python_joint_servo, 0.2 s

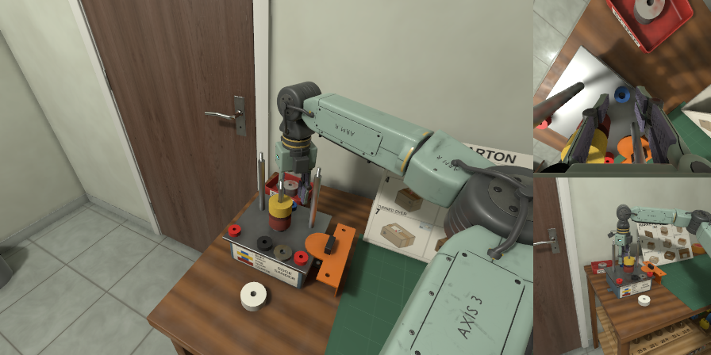R joints 30 109 -85 91 -71 94 27, 734 159 127, 0 0 -100, 57 -82 0, 42. Torso joints 619. Base. Head 22 35. Camera 238 33 545, 76 30 -58, 37 -93 0
arm.servo_j([0.530, 1.899, -1.489, 1.588, -1.239, 1.646, 0.472])
arm.gripper.move(0.042)
torso.move(0.619)
base.move(0.000, 0.000, 0.000)
head.move(0.379, 0.618)

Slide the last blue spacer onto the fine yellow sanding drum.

arm.servo_j([0.531, 1.894, -1.495, 1.592, -1.244, 1.639, 0.475])
head.move(0.377, 0.618)
